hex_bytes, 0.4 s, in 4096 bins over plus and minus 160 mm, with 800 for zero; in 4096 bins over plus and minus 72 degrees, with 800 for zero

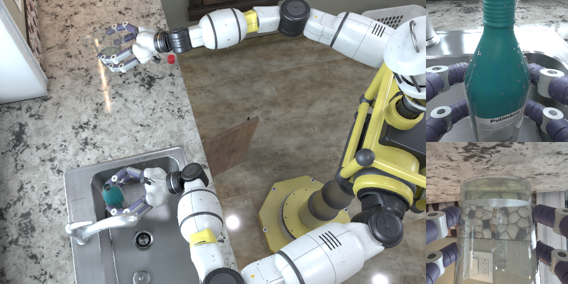R -359 1302 1055, -91 39 15, -16 0 -99, 96, tips 30 -62 234, 29 60 234, -29 64 234, -29 -65 234. L -290 1430 431, -92 38 -13, -14 0 99, 69, tips 30 49 234, 29 -46 233, -29 -49 234, -29 51 235. Camera 2199, 6 90 43, 100 -7 0

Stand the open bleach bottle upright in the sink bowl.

9847BA8CF81280C81C9828008008008008008008008008008008008006E17F388E800800800BA3800800800800800800800800800800800800
